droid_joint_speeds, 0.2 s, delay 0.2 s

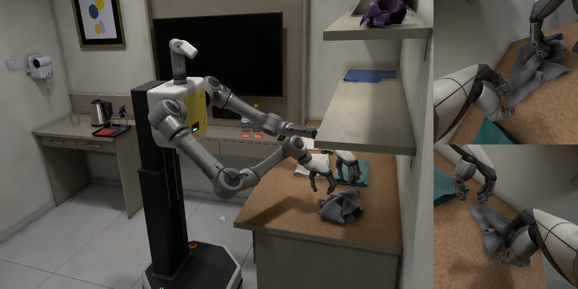R joints 47 19 -53 91 12 -82 65, 710 -27 75, 6 1 -100, 100 -2 6, 42, tips 14 22 134, 25 80 136, 6 80 135, -11 80 131. L joints 50 24 -36 72 51 -59 -4, 797 114 64, 5 -4 -100, -76 65 -6, 37, tips 14 -24 134, 25 -77 135, 7 -77 136, -12 -78 131. Torso joints 744. Base. Camera 884 -1544 887, -37 86 -36, 93 37 -7

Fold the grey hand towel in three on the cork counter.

[0.01, -0.13, 0.00, -0.19, -0.01, -0.07, 0.12, 0.60, 0.000, 0.000, 0.000, 0.000, 0.000, 0.000, 0.000, 0.000, 0.000, 0.000, 0.000, 0.000, 0.02, -0.06, -0.04, -0.18, 0.04, 0.03, -0.10, 0.65, 0.000, 0.000, 0.000, 0.000, 0.000, 0.000, 0.000, 0.000, 0.000, 0.000, 0.000, 0.000, 0.000, 0.000, 0.000, 0.00]
